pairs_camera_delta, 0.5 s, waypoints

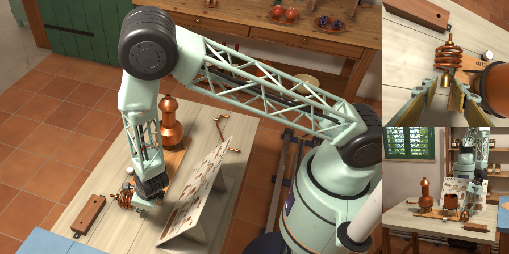R -192 299 1328, -21 40 89, 25 -86 45, 42. Camera 1195, 3 -71 -70

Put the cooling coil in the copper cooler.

position x=+0 y=+0 z=+0 rotation rx=+0.1 ry=-0.3 rz=-0.1 grip=-21
